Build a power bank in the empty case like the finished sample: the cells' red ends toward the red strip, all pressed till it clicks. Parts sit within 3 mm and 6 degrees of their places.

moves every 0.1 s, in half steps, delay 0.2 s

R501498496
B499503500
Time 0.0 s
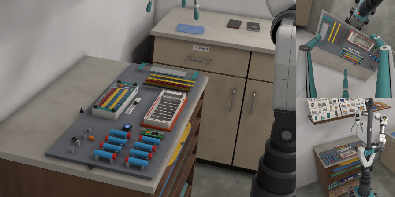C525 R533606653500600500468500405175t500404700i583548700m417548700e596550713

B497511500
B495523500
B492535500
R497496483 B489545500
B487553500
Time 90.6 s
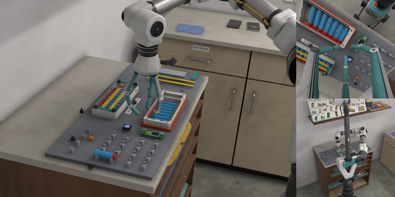C525 R509672582502600508472508404038t500474699i522513700m478513700e570577640

R432498360494500503500
R433498362494500503500
R433498362494500503500
R439500373493500504500
R445504386
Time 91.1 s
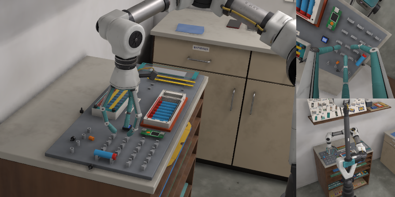C525 R494672552501600504472504404038t500474699i522513700m478513700e551578618

R462516420
R478526452497500503500
R492522480
hold
hold
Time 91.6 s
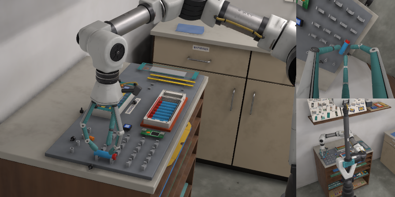C525 R484675532500600501472501404038t500474699i522513700m478513700e540583599

R501498499
hold
R501500499
R501508499
R501516499500500497500
R500524497
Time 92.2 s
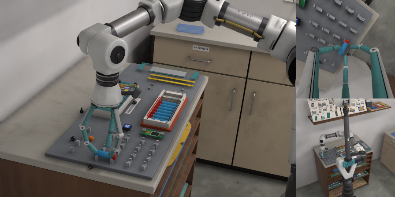C525 R484676532499600500472500404038t500474699i522513700m478513700e540584600

R500524497
hold
R501506499
hold
hold
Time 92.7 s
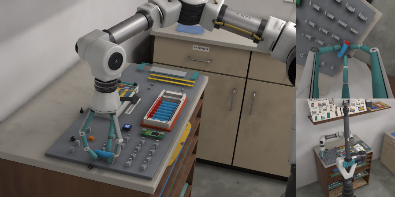C525 R484681532501600500472500404038t500474699i522513700m478513700e539587599

hold
Rt500502500i497498500m503498500
Rt500505500i495497500m505497500
Ri495497500m505497500
Rt500505500i495497500m505497500
Rt500499500i495497500m505497500
Rt500499500i495497500m505497500
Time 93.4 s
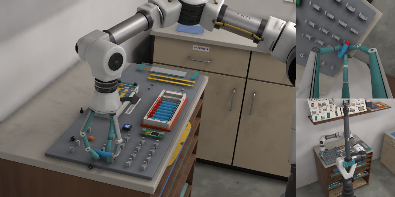C525 R484681533501600500472500404029t500478700i517510700m482510700e539587599

Ri495497500m505496500
Ri495497500m505496500
Ri495497500m505497500
Ri498499499m506497499
Rm506496499
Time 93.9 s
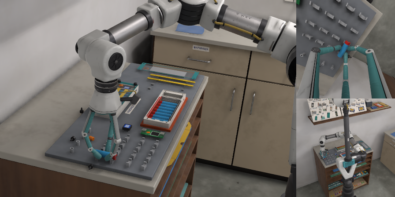C525 R484681532500600500472500404019t500477700i510506700m489506700e539587599

Rm505496499
Rt500504499i496497499m503497498
Rt500509497i490493496m509493495
Rt500514496i484490493m516490492
Rt500515495i485490493m516489492
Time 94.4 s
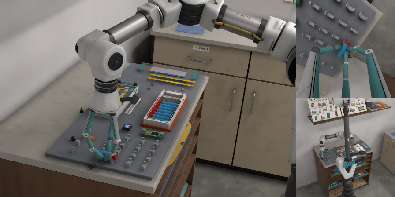C525 R484681532500600500472500404014t500477700i508505699m494505700e539587599

R503494497
R503480497
R504462501500494500500m514488493
R512452521500478500500
R526452547500456500500
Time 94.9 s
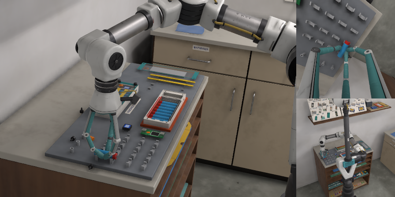C525 R484680532501600500472500404010t500478699i505504699m496505699e539587599

R542466581500426500500
R556480610500400500500e553494610
R566494626500384500500e564504621
R567498630500378500500e573512622
R567498630500378500500e583514617
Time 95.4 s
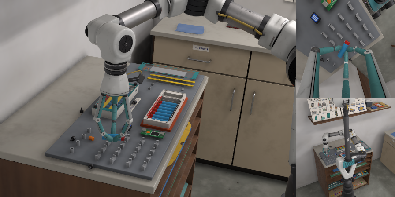C525 R490672545500600500511500401010t500478699i505504699m496504699e546583613

R568498629501378499500e589522612
R567498630503378500500e596522605
R567500630503376500500i486489493m513487493
R567498630501376499500
R568498629501376499500
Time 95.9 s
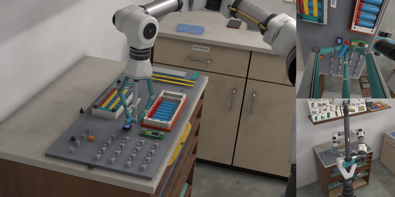C525 R505672574499600500586500449010t500478699i505504699m496504699e565586639

R567498630501376499500
R567498630501376499500e622528566
R567498630501376499500e623526556
R566496628503378500500e622526546
R562500618500386500500e613528536
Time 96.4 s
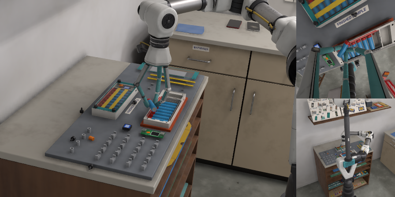C525 R520672604500600499592501539010t500478699i505504698m496504699e591592657

R553504604501402499500
R538514571501430499500
R522524540503458500500
R508520514
hold
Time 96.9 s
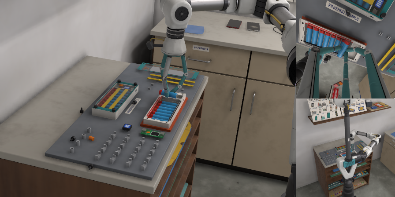C525 R533673629500600499536501593010t500478699i505504698m496504699e614598664

R500500497500498500500
hold
Ri487489493m513487493
Rt500513497i489490494m511488494
R504500496t500511497i489493495m512492494
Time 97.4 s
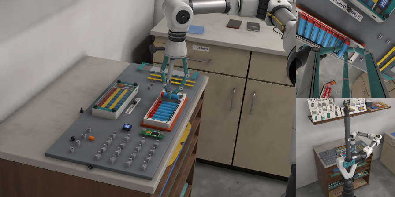C525 R534676631500600500528500596010t500478699i505504698m496504699e616599665

R504504496t500510498i491494497m510493496
R504504496t500509498i493495497m509494496
Rt500508498m507494497
Rt500507498i493495497
Ri494495497m506494497
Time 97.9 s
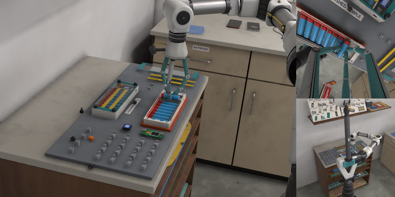C525 R534677631500600500528500596011t500477699i505504699m496504699e616600665

hold
Rt500505499i496497498m505496498
Rt500502499i499499499m502499499
Rt500499500i501500500m499500500
R500494497t500499500i501500500m499500500
R501492496t500498500i501501500m498501500
